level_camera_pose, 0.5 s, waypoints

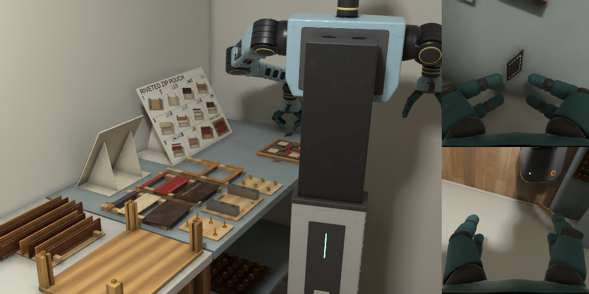R 695 544 1753, 0 100 0, -96 0 27, 112, tips 19 -66 131, 19 66 131, -19 66 131, -19 -66 131. L 282 716 2109, 2 100 9, -97 0 26, 33, tips 19 24 110, 19 -24 109, -19 -25 109, -19 24 109. Base. Camera 739, 0 35 94, 100 0 0
R674636688500600500404500527112t500500500i500500500m500500500r500500500 L570679777502600509403500526033t500500500i500500500m500500500r500500500 B500500500

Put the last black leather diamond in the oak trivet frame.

L571684777502600508404500530027t500497498i500503499m500504499r500497499
